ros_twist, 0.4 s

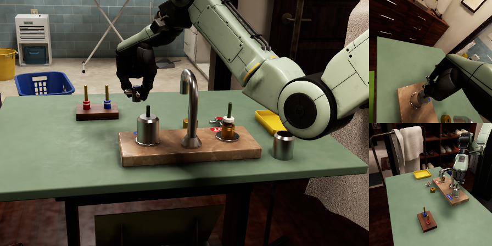R 742 124 964, 0 0 -100, 92 40 0, 6, tips 19 38 148, 21 74 150, 8 53 83, -13 48 73. Base. Camera -83 557 1278, 76 -53 -39, -55 -83 4

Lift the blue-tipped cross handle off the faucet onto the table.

twist: {linear: {x: 0.042, y: 0.176, z: -0.079}, angular: {x: 0.00, y: 0.00, z: 0.00}}
gripper: {position: 0.000}
thumb: {thumb_x: 0.000, thumb_y: 0.007, thumb_z: -0.003}
index: {index_x: 0.000, index_y: -0.007, index_z: -0.003}
middle: {middle_x: 0.000, middle_y: 0.000, middle_z: -0.009}
ring: {ring_x: 0.000, ring_y: 0.005, ring_z: -0.010}
cmd_vel: {linear: {x: 0.000, y: 0.000}, angular: {z: 0.000}}
